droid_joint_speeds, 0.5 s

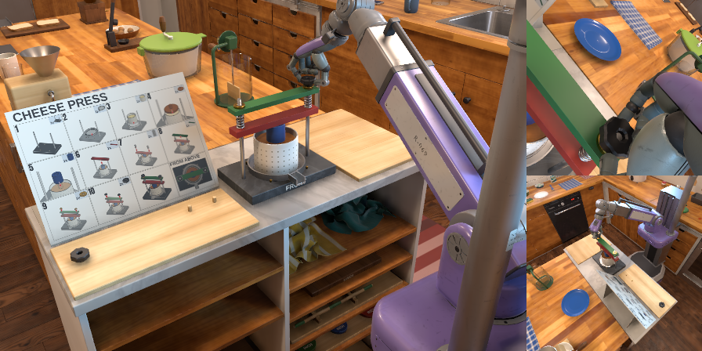R joints 7 119 100 17 -87 -25, 648 -7 229, -1 1 -100, 93 38 -1, 15, tips 16 23 104, 17 72 105, 7 34 82, -8 30 75, -17 31 66. Torso joints 562. Camera -383 698 698, 76 -42 -50, -50 -87 -3

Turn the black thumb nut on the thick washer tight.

[-0.46, -0.04, 0.038, -1.48, -0.38, 2.27, 1.00, 0.000, 0.000, 0.000, 0.000, 0.000, 0.000, -0.001, -0.004, -0.013, 0.001, -0.003, -0.011, -0.001, 0.000, -0.014, 0.000]
